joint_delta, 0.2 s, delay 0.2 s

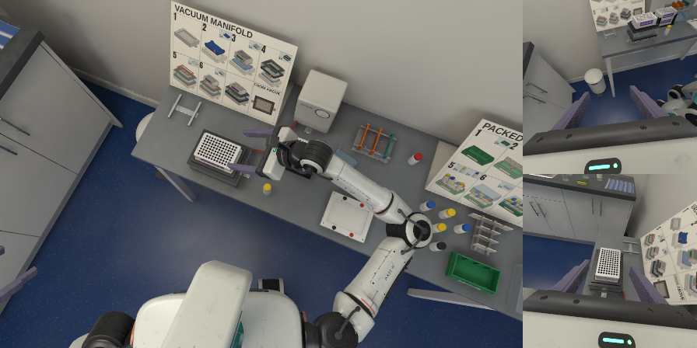R joints 81 45 -63 107 -86 61 -6, 514 -35 235, 31 70 -65, 91 -41 0, 95. L joints 123 132 -75 107 -62 105 -42, 220 531 244, 62 -36 -70, -50 -86 0, 95. Torso joints 359. Base. Camera 187 -85 1136, 27 -1 -96, -2 -100 0

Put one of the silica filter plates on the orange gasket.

done
